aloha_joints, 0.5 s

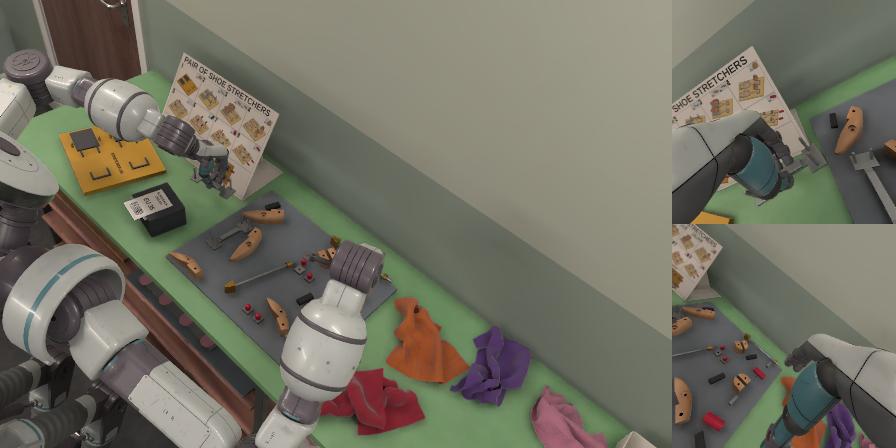R joints 1 71 79 111 87 -98 3, 467 -671 257, 0 0 -100, 100 0 0, 119, tips 21 -14 152, 30 130 154, 6 130 155. L joints 135 22 -91 113 -117 87 -92, 688 -114 112, -2 0 -100, -100 8 2, 8, tips 21 -42 153, 33 -70 154, 9 -70 154. Torso joints 282. Base. Camera -287 -864 1303, 64 23 -74, 46 -88 13
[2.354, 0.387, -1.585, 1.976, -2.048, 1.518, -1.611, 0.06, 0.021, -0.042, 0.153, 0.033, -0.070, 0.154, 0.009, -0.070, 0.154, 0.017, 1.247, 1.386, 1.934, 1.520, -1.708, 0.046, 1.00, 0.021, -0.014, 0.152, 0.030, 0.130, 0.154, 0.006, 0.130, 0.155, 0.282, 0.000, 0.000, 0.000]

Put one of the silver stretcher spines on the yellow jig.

[2.316, 0.693, -1.577, 2.083, -2.027, 1.332, -1.941, 0.00, 0.024, -0.071, 0.142, 0.031, -0.058, 0.150, 0.008, -0.057, 0.148, 0.016, 1.247, 1.385, 1.935, 1.519, -1.709, 0.046, 1.00, 0.021, -0.014, 0.152, 0.030, 0.130, 0.154, 0.006, 0.130, 0.155, 0.282, 0.000, 0.000, 0.000]
